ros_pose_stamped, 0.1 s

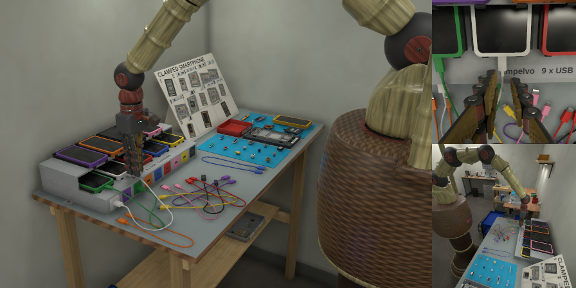R 724 129 87, 0 0 -100, 2 -100 0, 18. Base. Camera -38 994 662, 45 -80 -40, -87 -50 1
pose: {position: {x: 0.7243, y: 0.1290, z: 0.0867}, orientation: {x: 1.000, y: 0.009, z: 0.000, w: 0.002}}
gripper: {position: 0.0184}
base: {forward: 0.0000, left: 0.0000, turn_left: 0.000}

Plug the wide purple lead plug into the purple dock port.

pose: {position: {x: 0.6942, y: 0.1137, z: 0.0905}, orientation: {x: 1.000, y: -0.031, z: -0.001, w: 0.003}}
gripper: {position: 0.0264}
